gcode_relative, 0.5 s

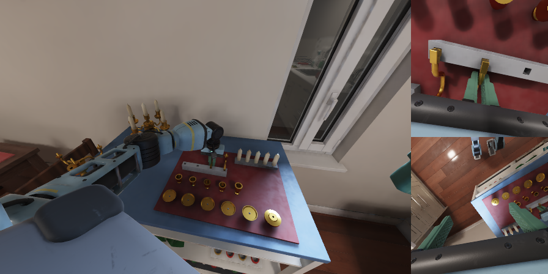R 335 -147 480, 0 0 -100, 0 100 0, 110. L 621 269 36, -4 -2 -100, -30 95 0, 9. Base. Head 30 36. Camera 163 44 591, 70 40 -59, 50 -87 0

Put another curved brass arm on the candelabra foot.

T2 G91 G1 X-0.9 Y5.5 Z66.4 A0.0 B0.0 C0.0 S0.0
